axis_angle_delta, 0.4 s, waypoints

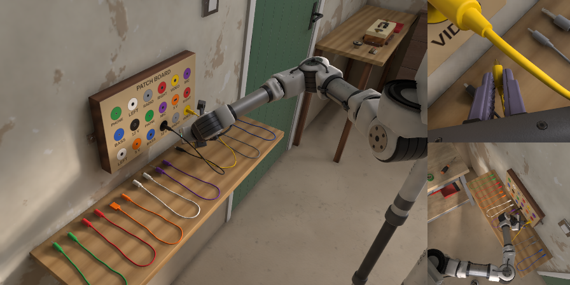R 803 -153 885, 46 -53 -71, -75 -66 0, 12. Base. Camera 417 737 1608, 26 -75 -61, -93 -36 5

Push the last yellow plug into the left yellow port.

position: -2.6 -2.1 0.6; rotation: 0.43 0.49 0.76 0.2; gripper: 0.0
base: 0.0 0.0 0.0
